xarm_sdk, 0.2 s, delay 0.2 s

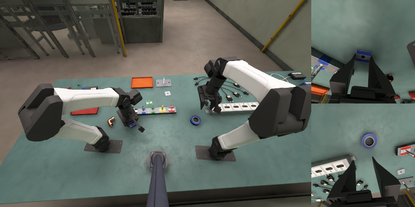R 265 -252 922, 0 1 -100, -5 100 1, 49. L 191 164 813, 11 9 -99, -61 79 0, 39. Camera -88 5 1435, 58 4 -81, 6 -100 0
right.set_servo_cartesian([265.1, -251.5, 921.9, 179.6, 0.1, -177.4])
right.set_gripper_position(556)
left.set_servo_cartesian([190.5, 163.6, 812.7, -180.0, 8.1, -142.2])
left.set_gripper_position(443)

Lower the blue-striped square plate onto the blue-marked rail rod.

right.set_servo_cartesian([265.4, -251.3, 922.0, 179.6, 0.1, -177.4])
left.set_servo_cartesian([205.3, 154.1, 875.9, -177.5, 8.7, -150.0])
left.set_gripper_position(329)
